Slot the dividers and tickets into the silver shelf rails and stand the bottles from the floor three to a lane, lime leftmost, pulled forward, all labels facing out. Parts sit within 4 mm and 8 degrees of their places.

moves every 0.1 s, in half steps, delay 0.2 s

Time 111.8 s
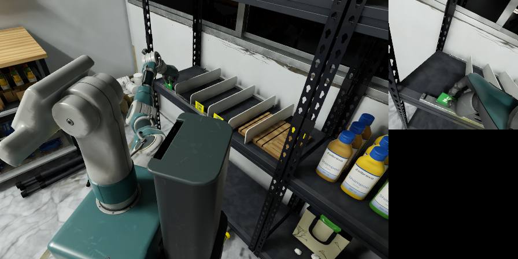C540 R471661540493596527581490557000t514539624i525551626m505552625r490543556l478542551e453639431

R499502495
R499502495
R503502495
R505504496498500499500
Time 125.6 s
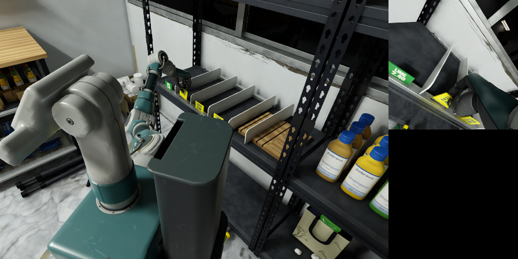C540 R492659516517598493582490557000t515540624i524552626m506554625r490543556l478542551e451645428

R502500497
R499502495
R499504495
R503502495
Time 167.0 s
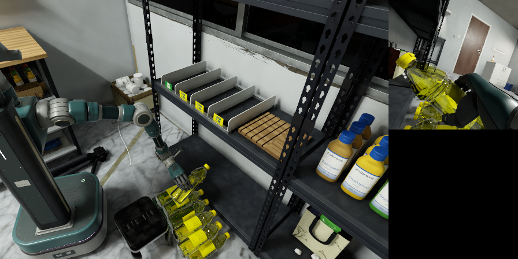C540 R496773455562567459512440421064t515508625i521587626m504587625r487588622l474585610e436682489

R463490492518500441500
R453488486519496444500
R442482480521494452500e494518499
R436476474520490461500e504500498
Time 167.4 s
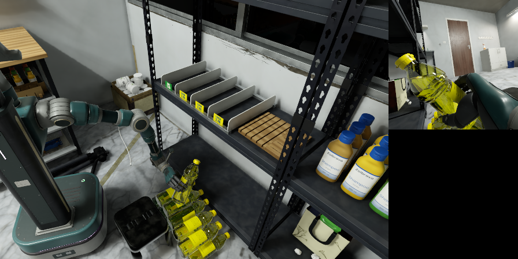C540 R491771455586538465487450414064t513507624i521586626m504587625r487588622l474585610e430691491

R430468469522486471500t504539492i500488500m501488498r501493500l499503499
R423466462522482478500
R415460455522478485500
R409456449521476492500
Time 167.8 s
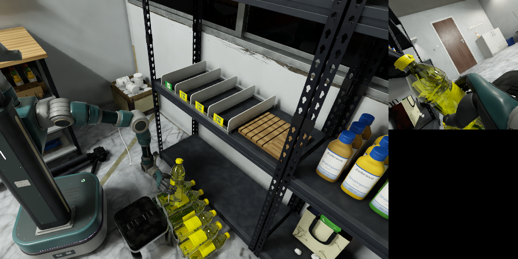C540 R479767451595519476483466408064t512508624i520586626m504587625r487589622l473586610e432689490

R402454445523474497500t506539492r501493500l498503499
R401456444521472500500
R404462446520472502500
R412472449518474501500
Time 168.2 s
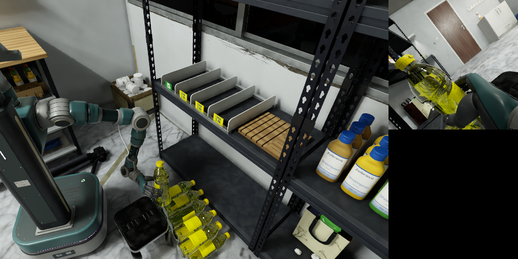C540 R456757440599515499502484401064t513508624i520587626m504588625r487589622l473586610e434687489

R424486456516478500500
R440500465513482501500
R460514477509490501500
R479522488504496500500
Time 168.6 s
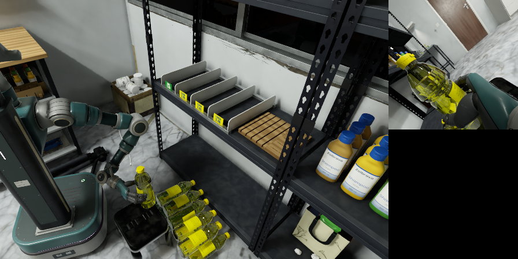C540 R440753432597516518519496402064t513508624i520587626m504588625r487589622l473586610e429695488

R491514495
hold
Rt506538492i500486499r500493499
hold
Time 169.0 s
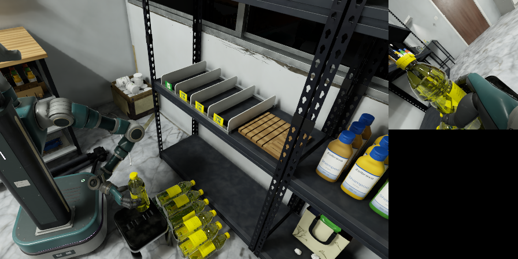C540 R434757429596515524524500403064t513508624i520587626m504588625r487589622l473586610e424703486

hold
hold
R501498503
hold
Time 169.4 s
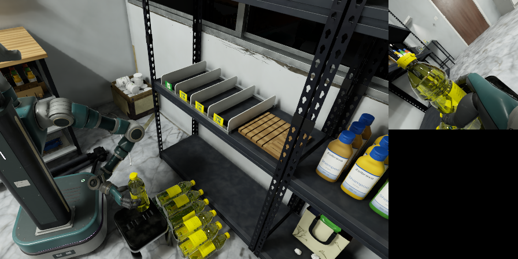C540 R434757429596515524524500403064t514509624i520587626m503588625r486589621l473586610e425703486

R501498503
hold
hold
hold
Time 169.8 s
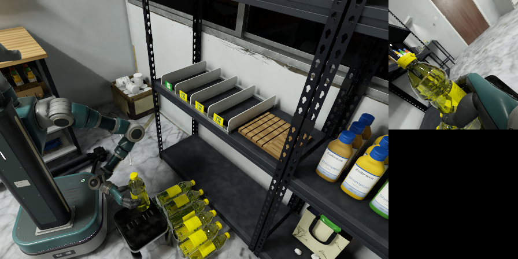C540 R435757429596515524524500403064t514509624i520587626m503588625r486589621l472586610e425703487

R497500498497498501500e493504505
R496504500495498504500
R495508501495500504500
R496510500496502502500
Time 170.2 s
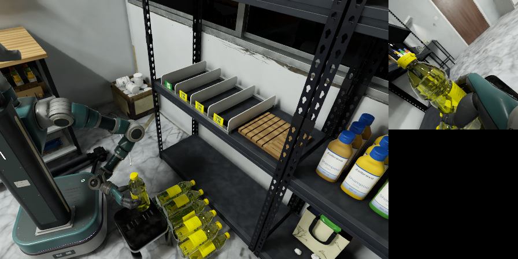C540 R434758429596517524525499403064t514509624i520587626m503588625r486589621l472586610e423704487

R497512501
R498510499499500502500
R498506499
R500504500t503529496i501489500m501490499r501494500l500502499
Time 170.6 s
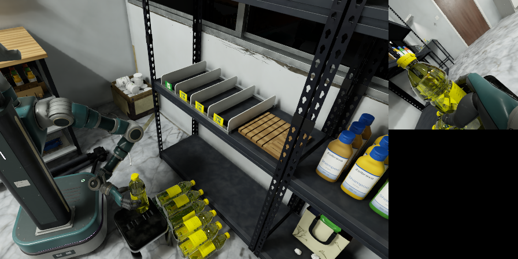C540 R434761430595519523524498403064t514509624i520587626m503588625r486589621l472586610e422705487

Rt501510500i500496500m500497500r500498500l500501500
Rt500499500i500501500m500501500r500501500
R498496499i500502500r500501500
Rt502500500i500502500m500502500r500502500l500502499
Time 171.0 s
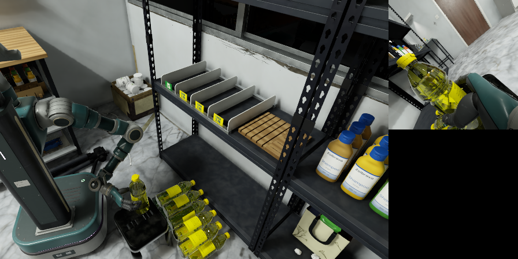C540 R434762430595520523524498403065t513507624i520587626m503588625r486589621l473586610e422705487

Rt502500500i500502500m500503500r500503500l500503499
Rt502495500i500506500m500506500r500506500l499506498
Rt502489499i501508500m500508500r501508500l499511496
Rt501492500i501507500m501505500r501504500l500508497
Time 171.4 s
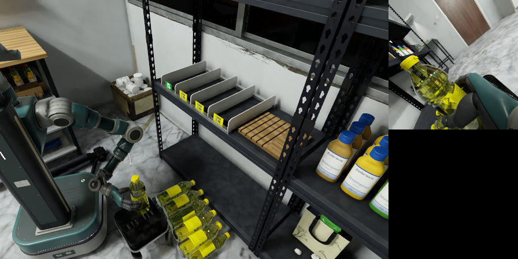C540 R434762429595519523524498403074t514504624i520592626m503593625r486593621l473588610e422705487

Rt500497500m501500500r501500500l500505498
R497500501t500498501i501504500m501502500r500502500l500505498
R489496498501508498500t500493499i500507498m500508500r500508500l499508496
R479494497504520498500t500492499m500509500r500509500l500508496
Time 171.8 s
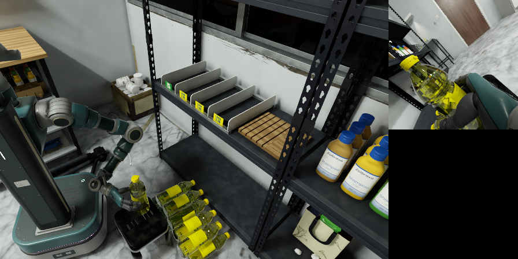C540 R434762429595520523524498403087t515496624i521599626m504597625r487597621l472596607e422705487

R476492502504530498500
R482488508502538497500i500501500l500502499
R487486514501548494500m500501500
R493484519500556493500r500501500
